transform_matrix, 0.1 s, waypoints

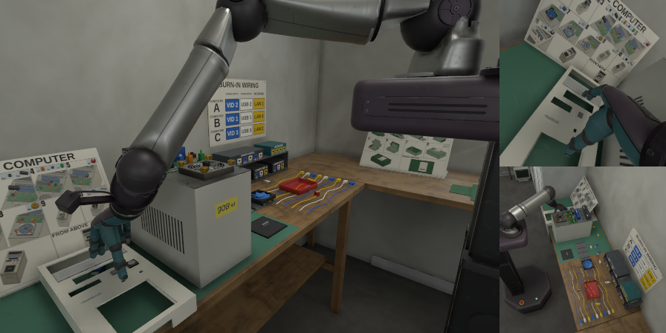R 504 433 91, -1 8 -100, 100 0 -1, 96, tips 15 -12 123, 24 105 124, 7 107 125, -10 41 64, -22 40 58. Base. Camera -26 614 422, 63 -73 -26, -76 -65 0
matrix: -0.003 1.000 -0.005 0.504 0.997 0.003 0.082 0.433 0.082 -0.005 -0.997 0.091; gripper: 0.096; thumb: 0.015 -0.012 0.123; index: 0.024 0.105 0.124; middle: 0.007 0.107 0.125; ring: -0.010 0.041 0.064; little: -0.022 0.040 0.058
base: 0.000 0.000 0.000

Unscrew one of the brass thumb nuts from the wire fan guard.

matrix: -0.002 1.000 -0.005 0.504 0.997 0.003 0.081 0.433 0.081 -0.005 -0.997 0.093; thumb: 0.014 -0.013 0.123; index: 0.024 0.105 0.125; middle: 0.007 0.107 0.126; ring: -0.010 0.040 0.066; little: -0.021 0.040 0.058
